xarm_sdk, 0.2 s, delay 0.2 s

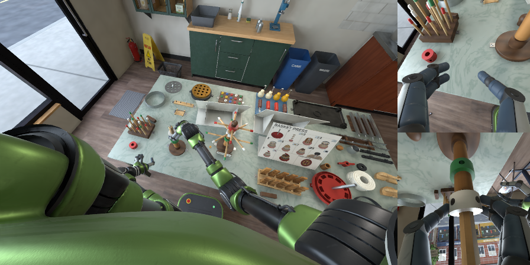R 496 268 244, 0 65 -76, -100 2 2, 50, tips 0 -31 144, 12 36 146, -12 35 147. L 326 428 130, 71 23 -66, 7 -96 -26, 52, tips 0 35 145, 12 -34 147, -12 -34 146. Base. Camera 98 15 1009, 49 10 -87, 20 -98 0
right.set_servo_cartesian([496.4, 268.3, 243.8, 178.4, 40.4, -92.1])
right.set_gripper_position(336)
right.move_thumb(0.0, -31.4, 144.3)
right.move_index(11.5, 36.1, 146.0)
right.move_middle(-11.5, 35.1, 146.5)
left.set_servo_cartesian([326.1, 428.4, 130.1, -158.4, -44.7, -11.7])
left.set_gripper_position(351)
left.move_thumb(0.0, 35.2, 145.2)
left.move_index(11.5, -34.3, 146.9)
left.move_middle(-11.5, -33.7, 146.1)
base.move(0.0, 0.0, 0.0)

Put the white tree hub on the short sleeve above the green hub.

right.set_servo_cartesian([495.6, 267.9, 237.2, 178.5, 40.4, -92.1])
right.set_gripper_position(238)
right.move_thumb(0.0, -10.4, 139.2)
right.move_index(11.5, 20.1, 143.0)
right.move_middle(-11.5, 12.1, 140.5)
left.set_servo_cartesian([326.0, 428.4, 130.2, -158.3, -44.7, -11.7])
left.set_gripper_position(350)
left.move_thumb(0.0, 34.4, 145.4)
left.move_index(11.5, -34.2, 147.0)
left.move_middle(-11.5, -33.9, 146.1)
base.move(0.1, 0.0, 0.0)
